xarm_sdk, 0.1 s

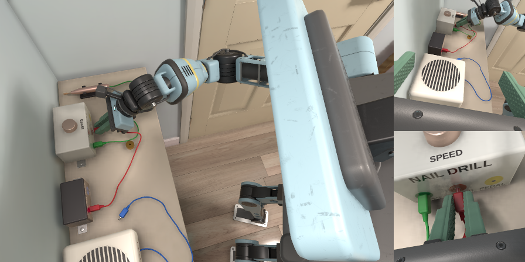R 674 -130 37, 67 31 -68, 41 -91 0, 13. L 451 383 306, 37 -85 -38, -92 -40 0, 110. Base. Camera 387 197 784, 0 -45 -90, -99 -15 8
right.set_servo_cartesian([674.1, -129.8, 37.5, -179.7, -47.4, 24.2])
right.set_gripper_position(98)
left.set_servo_cartesian([450.5, 383.2, 305.9, -179.6, -67.9, -66.6])
left.set_gripper_position(850)
base.move(0.0, 0.0, 0.0)

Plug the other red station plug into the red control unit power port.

right.set_servo_cartesian([679.8, -126.8, 37.4, -179.7, -47.5, 24.3])
right.set_gripper_position(0)
left.set_servo_cartesian([450.6, 383.4, 305.8, -179.7, -67.9, -66.5])
base.move(0.1, 0.0, 0.0)
